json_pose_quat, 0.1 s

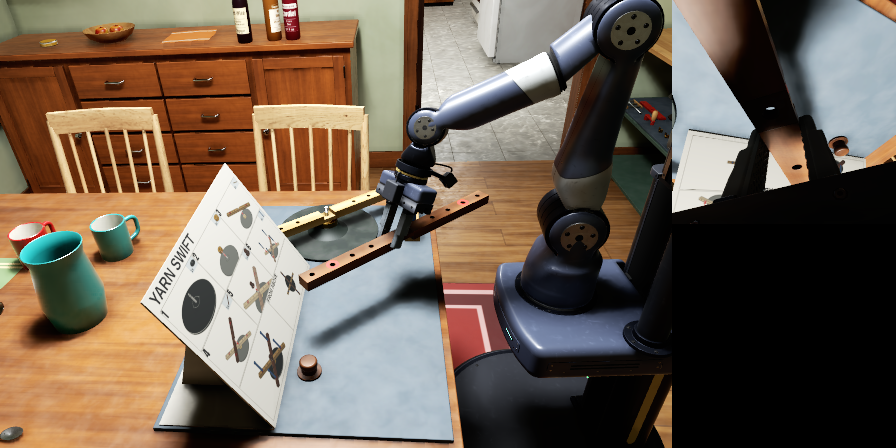R 397 15 147, 33 24 -91, -58 82 1, 30. Base. Camera 470 852 721, 3 -84 -54, -100 0 -6
{"arm": {"position": [0.397, 0.015, 0.147], "rotation": [0.200, -0.296, 0.932, 0.067], "gripper": 0.030}, "base": [0.000, 0.000, 0.000]}

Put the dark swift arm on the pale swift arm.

{"arm": {"position": [0.403, -0.017, 0.159], "rotation": [0.205, -0.222, 0.952, 0.050], "gripper": 0.000}}
